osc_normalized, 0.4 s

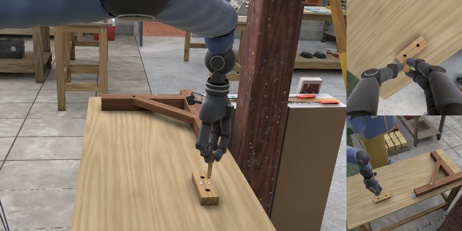R 698 -461 144, 0 0 -100, 88 47 0, 4, tips 0 -13 175, 15 13 177, -15 13 177. Base. Camera 134 -1279 644, 44 82 -37, 89 -45 6

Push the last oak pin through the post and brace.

[-0.002, -0.003, 0.035, 0.000, 0.000, 0.000, 1.00, 0.000, 0.000, 0.006, 0.000, 0.000, 0.000, 0.000, 0.000, 0.000, 0.000, 0.000, 0.000]
